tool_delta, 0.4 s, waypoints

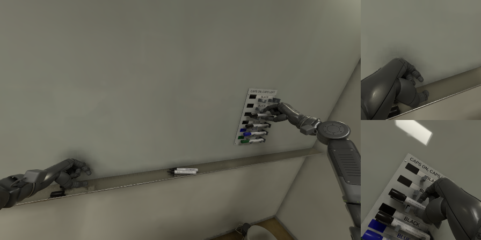R 421 150 560, -39 49 78, -14 -87 48, 3, tips 16 34 124, 16 60 126, 7 45 62, -10 43 56, -22 42 51. L -316 376 336, 43 81 40, 26 31 -91, 12, tips 15 -27 124, 15 -66 125, 7 -44 74, -10 -40 66, -21 -39 59. Base. Head -17 6. Camera 1231, 3 35 94, 100 -8 0

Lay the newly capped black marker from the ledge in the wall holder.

R498489508500500500497t500510497i502489497m500500500r500500500l501500500 L501500500500500500501t500500500i500500500m500500500r500500500l500500499 B500500500
